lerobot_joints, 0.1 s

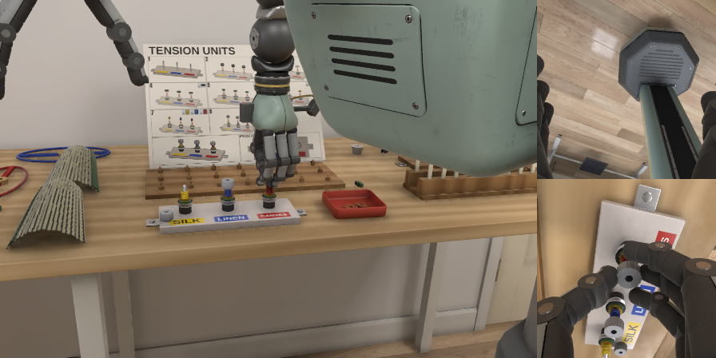R joints 100 26 -114 109 -69 3 -1, 469 -103 75, 0 1 -100, -99 11 1, 16, tips 0 -15 144, 23 7 143, 0 18 147, -23 8 144. L joints 147 53 -123 140 -75 32 -99, 361 245 282, 0 0 -100, 0 -100 0, 126, tips 0 76 145, 23 -74 147, 0 -74 147, -23 -74 147. Torso joints 706. Base. Camera -178 380 356, 76 -56 -34, -59 -81 2
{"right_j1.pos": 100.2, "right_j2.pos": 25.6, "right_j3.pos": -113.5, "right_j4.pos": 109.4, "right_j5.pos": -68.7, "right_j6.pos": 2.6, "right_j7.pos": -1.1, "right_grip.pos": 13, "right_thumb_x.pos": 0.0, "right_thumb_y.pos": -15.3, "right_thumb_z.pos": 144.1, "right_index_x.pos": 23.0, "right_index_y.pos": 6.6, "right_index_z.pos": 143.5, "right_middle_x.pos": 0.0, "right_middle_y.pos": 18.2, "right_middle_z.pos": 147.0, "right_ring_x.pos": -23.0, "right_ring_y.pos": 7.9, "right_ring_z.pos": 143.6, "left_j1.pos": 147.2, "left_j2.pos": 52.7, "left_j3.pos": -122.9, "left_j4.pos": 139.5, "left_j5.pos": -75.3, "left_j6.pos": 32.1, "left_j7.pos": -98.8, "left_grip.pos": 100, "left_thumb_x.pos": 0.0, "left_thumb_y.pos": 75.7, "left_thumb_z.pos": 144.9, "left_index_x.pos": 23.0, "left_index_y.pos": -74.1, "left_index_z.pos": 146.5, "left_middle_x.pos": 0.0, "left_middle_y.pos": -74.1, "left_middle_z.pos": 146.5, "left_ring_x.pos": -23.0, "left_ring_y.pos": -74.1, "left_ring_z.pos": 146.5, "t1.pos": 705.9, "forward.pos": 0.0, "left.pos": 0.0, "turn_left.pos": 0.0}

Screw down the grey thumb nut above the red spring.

{"right_j1.pos": 97.8, "right_j2.pos": 26.1, "right_j3.pos": -111.1, "right_j4.pos": 108.9, "right_j5.pos": -70.8, "right_j6.pos": 1.1, "right_j7.pos": 27.7, "right_grip.pos": 1, "right_thumb_x.pos": 0.0, "right_thumb_y.pos": -2.8, "right_thumb_z.pos": 138.5, "right_index_x.pos": 23.0, "right_index_y.pos": 7.0, "right_index_z.pos": 143.3, "right_middle_x.pos": 0.0, "right_middle_y.pos": 5.4, "right_middle_z.pos": 142.7, "right_ring_x.pos": -23.0, "right_ring_y.pos": 7.9, "right_ring_z.pos": 143.2, "left_j1.pos": 146.7, "left_j2.pos": 52.8, "left_j3.pos": -123.1, "left_j4.pos": 139.8, "left_j5.pos": -75.0, "left_j6.pos": 31.4, "left_j7.pos": -98.6, "left_grip.pos": 100, "left_thumb_x.pos": 0.0, "left_thumb_y.pos": 75.8, "left_thumb_z.pos": 144.8, "left_index_x.pos": 23.0, "left_index_y.pos": -74.1, "left_index_z.pos": 146.5, "left_middle_x.pos": 0.0, "left_middle_y.pos": -74.1, "left_middle_z.pos": 146.5, "left_ring_x.pos": -23.0, "left_ring_y.pos": -74.1, "left_ring_z.pos": 146.5, "t1.pos": 709.8, "forward.pos": -0.1, "left.pos": 0.0, "turn_left.pos": 0.0}
